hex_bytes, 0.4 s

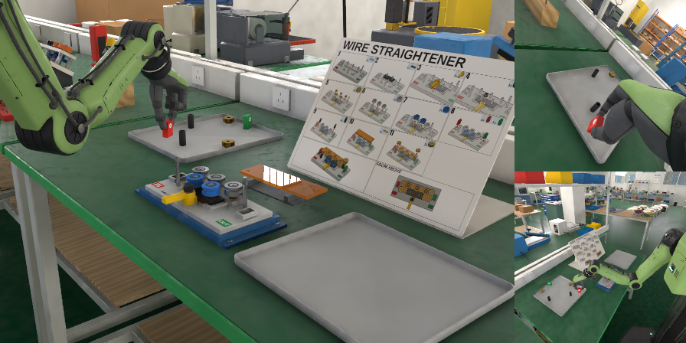R -198 342 1221, -2 100 1, 38 0 92, 9, tips 15 30 124, 15 64 125, 7 44 63, -10 42 56. Base. Camera 423, 0 35 94, 100 -1 0

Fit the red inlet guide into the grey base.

54A4B074B7FF7FAA4DFFF800800800800800800800800800800800800800800800
